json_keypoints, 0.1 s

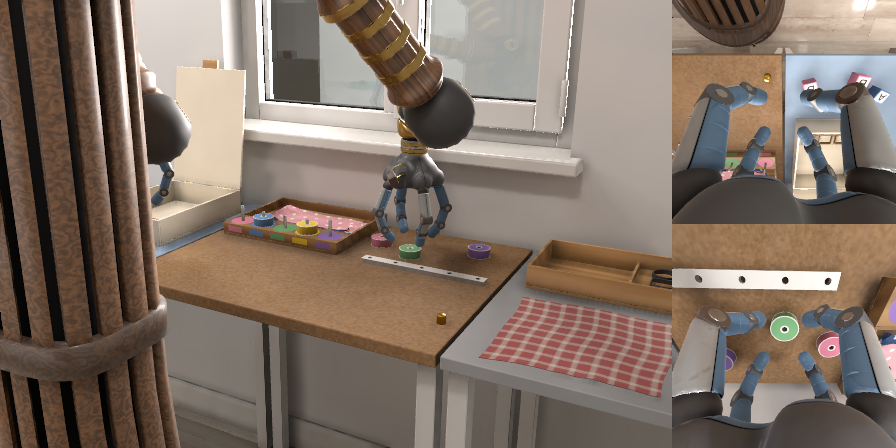R 697 -211 58, -1 0 -100, 70 71 0, 76, tips 0 -48 179, 48 0 179, 0 48 179, -48 0 179. L 360 286 150, 0 0 -100, -71 70 0, 70, tips 0 45 179, 45 0 178, 0 -45 179, -45 0 179. Base. Camera -700 -824 560, 82 48 -30, 50 -87 0
{"right": {"points": [697.7, -210.8, 177.5, 663.1, -244.6, 57.7, 730.6, -176.4, 57.4], "thumb": [0.0, -47.8, 179.2], "index": [47.5, -0.2, 178.9], "middle": [0.0, 47.8, 178.8], "ring": [-47.6, 0.2, 178.6]}, "left": {"points": [359.5, 285.2, 269.6, 327.8, 317.1, 149.7, 391.3, 254.0, 149.5], "thumb": [0.0, 44.5, 178.8], "index": [45.0, -0.2, 178.4], "middle": [0.2, -44.6, 178.9], "ring": [-44.7, 0.0, 178.8]}, "base": [0.0, 0.0, 0.000]}

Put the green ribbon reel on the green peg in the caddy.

{"right": {"points": [696.9, -209.9, 170.9, 662.8, -244.3, 51.1, 730.5, -176.0, 50.8], "thumb": [0.0, -47.9, 179.2], "index": [47.7, -0.2, 178.9], "middle": [0.1, 47.2, 178.6], "ring": [-47.7, 0.2, 178.6]}, "left": {"points": [359.4, 285.6, 269.5, 327.5, 317.5, 149.5, 391.3, 254.1, 149.4], "thumb": [0.0, 45.1, 178.5], "index": [44.3, -0.2, 178.1], "middle": [0.2, -45.1, 178.4], "ring": [-45.1, 0.0, 178.8]}, "base": [0.1, 0.0, 0.000]}
